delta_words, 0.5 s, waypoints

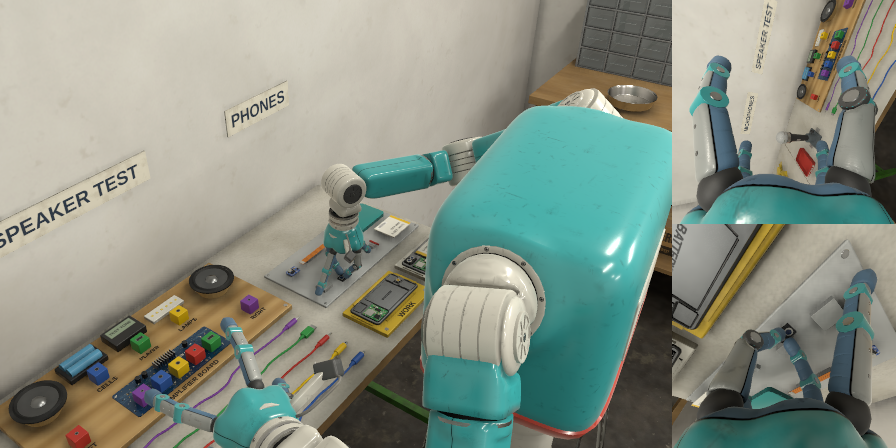R 1 885 1119, -1 100 1, -80 -2 61, 3, tips 0 -7 123, 84 0 118, 0 9 123, -88 0 116. L -134 553 495, -55 30 78, 82 38 44, 126, tips 0 73 123, 73 0 123, 0 -73 123, -73 0 123. Base. Camera 902, -1 56 83, 100 2 0

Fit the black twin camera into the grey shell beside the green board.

R right 11 up 23 near 35 tipaway 0 close 3t500506497i503500498m500492496r500500500 L right 0 B500500500
